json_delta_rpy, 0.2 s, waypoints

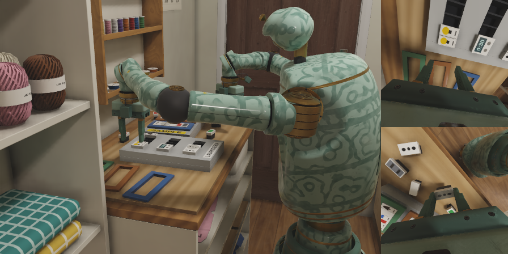R 392 -254 89, 0 0 -100, -85 52 1, 43. L 619 159 107, 0 0 -100, -100 0 0, 53. Base. Camera 74 1246 532, 29 -91 -31, -95 -30 0

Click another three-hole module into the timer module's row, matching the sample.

{"right": {"position": {"x": 26.9, "y": 51.2, "z": 23.8}, "rotation": {"roll": -0.1, "pitch": 0.3, "yaw": 6.1}, "grip": 0.30}, "left": {"position": {"x": 0.3, "y": -0.7, "z": 0.0}, "rotation": {"roll": 0.0, "pitch": 0.3, "yaw": 0.1}}, "base": {"forward": 0.4, "left": -0.3, "turn_left": 0.0}}
